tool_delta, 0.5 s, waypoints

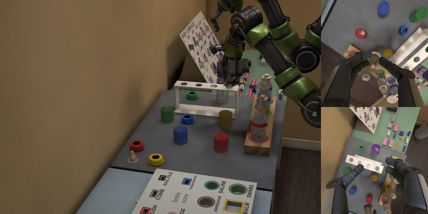R 223 488 1605, -4 91 40, 100 0 9, 50, tips 0 -34 146, 12 33 147, -12 33 147. L 205 610 1399, -10 99 -3, -29 0 96, 17, tips 0 17 145, 12 -14 146, -12 -18 147. Base. Camera 831, -2 45 89, 100 5 0

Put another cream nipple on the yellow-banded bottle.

R500500500500500500501t500500500i500500500m500500500 L385475512500498507485t500491497i500506498m500512495 B500500500
